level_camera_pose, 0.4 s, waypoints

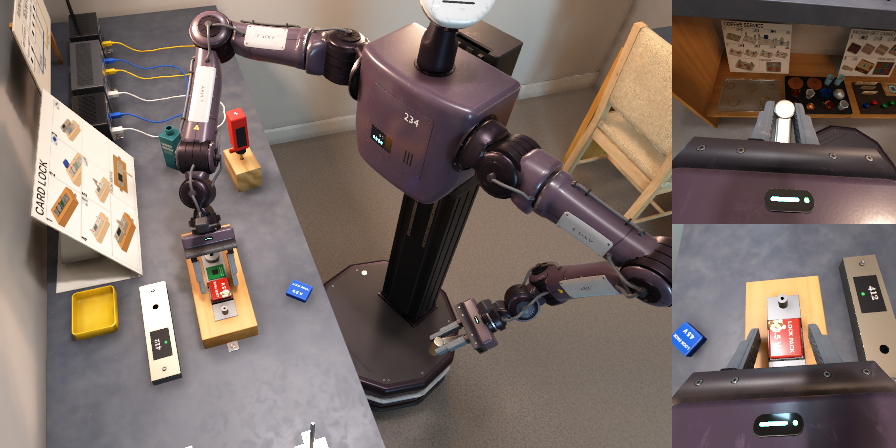R -206 992 646, 23 71 -67, -94 0 -33, 60. L 295 1085 562, -79 57 -21, -25 0 97, 23. Base. Camera 1066, 4 77 64, 100 -5 0
R448748412523571433406500467060 L574771391421557479475500597023 B500500500

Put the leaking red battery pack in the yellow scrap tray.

R449751411523571433405500467058 L574771391421557479475500597000
